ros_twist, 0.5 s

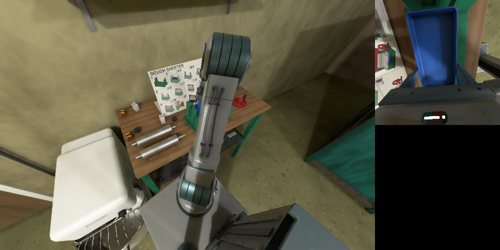R 392 -350 102, 0 -1 -100, -99 14 0, 89. Base. Head -38 50. Camera -16 102 635, 51 -40 -76, -62 -78 0

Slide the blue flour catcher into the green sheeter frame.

twist: {linear: {x: 0.006, y: -0.001, z: -0.059}, angular: {x: 0.00, y: 0.00, z: 0.00}}
gripper: {position: 0.087}
cmd_vel: {linear: {x: 0.000, y: 0.000}, angular: {z: 0.000}}
head: {pan: 0.00, tilt: 0.00}
